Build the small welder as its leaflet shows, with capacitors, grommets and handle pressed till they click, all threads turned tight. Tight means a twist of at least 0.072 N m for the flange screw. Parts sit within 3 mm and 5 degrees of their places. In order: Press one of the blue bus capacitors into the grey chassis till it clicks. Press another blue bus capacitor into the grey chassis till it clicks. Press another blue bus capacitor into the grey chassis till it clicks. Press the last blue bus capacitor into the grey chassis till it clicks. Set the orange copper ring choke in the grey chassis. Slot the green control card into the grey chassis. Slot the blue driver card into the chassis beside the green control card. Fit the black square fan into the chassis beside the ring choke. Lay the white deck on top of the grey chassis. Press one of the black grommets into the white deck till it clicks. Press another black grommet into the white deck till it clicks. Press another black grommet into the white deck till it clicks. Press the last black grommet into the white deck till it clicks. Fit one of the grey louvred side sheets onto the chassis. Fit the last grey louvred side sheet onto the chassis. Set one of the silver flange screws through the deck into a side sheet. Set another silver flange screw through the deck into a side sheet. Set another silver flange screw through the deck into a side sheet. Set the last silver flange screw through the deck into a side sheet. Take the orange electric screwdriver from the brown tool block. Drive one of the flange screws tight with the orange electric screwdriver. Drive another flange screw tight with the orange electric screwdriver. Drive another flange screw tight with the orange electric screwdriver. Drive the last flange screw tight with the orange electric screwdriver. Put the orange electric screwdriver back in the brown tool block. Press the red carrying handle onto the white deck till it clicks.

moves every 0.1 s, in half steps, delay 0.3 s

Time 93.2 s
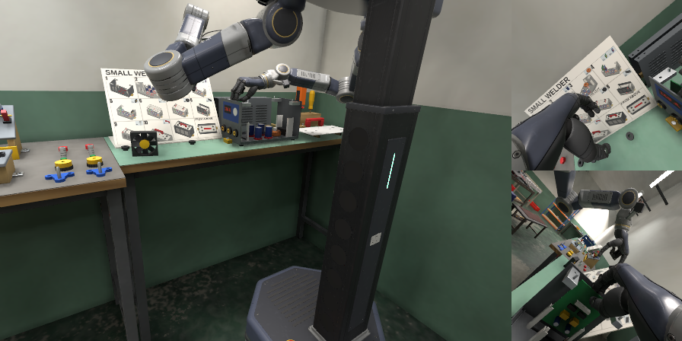C519 R479531537443580482435442450000t515541624i525555626m508554626r490543556l478542551e599519565 L437516517500600500554500416060t515490624i524416625m506416625r490459566l479460559e445505427

R503516499
R501514498
R501508498
hold
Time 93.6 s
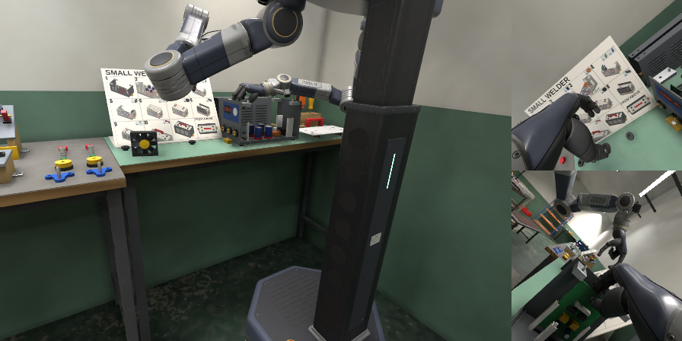C519 R479536537439576480438438452000t515541624i525555626m507554627r490543556l478542551e601525560 L437516516500600500554500416060t515490624i524416625m506416625r490459566l479460559e445505427

hold
Rt502509497i498493497m499493496
Rt501503499i499498499m500498499
Rt500499500i500501500m500501500
Rt500498500i500502500m500502500
Rt500497500i500503500m500503500
Rt500496500i500504500m500504500
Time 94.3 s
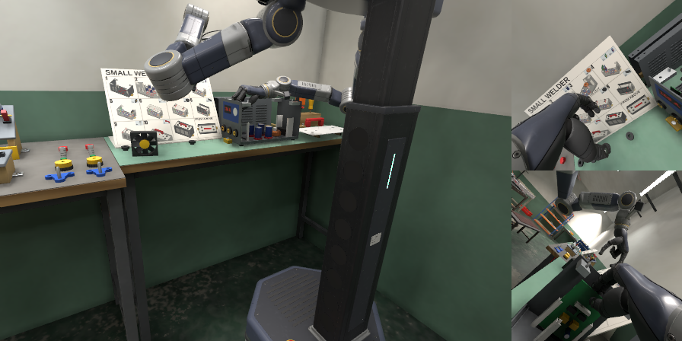C519 R479537537439577480438438452001t515540624i524556626m507555627r490543556l478542551e601525559 L437516516500600500554500416060t515490624i524416625m506416625r490459566l479460559e445505427

Rm500505500
Rm500505500
Rm500506501
Rt500501500
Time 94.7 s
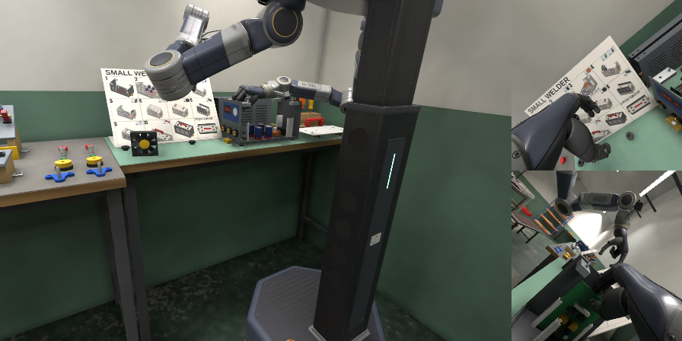C519 R479537537439576480438438452009t515535624i525561626m506556625r490543556l478542551e601526559 L437516517500600500554500416060t515490624i524416625m506416625r490459566l479460559e445505427

Rm500507502
Rm500507502
Rm500508502
hold
Lt500503501i499497501m500505498
Rm501508503 Lt500509501i496490501m499519489
Rm501508503 Lt500516500i493483499m499537470
R500498496m501509503 Lt500518498i493483497m500534456
Lm501520461
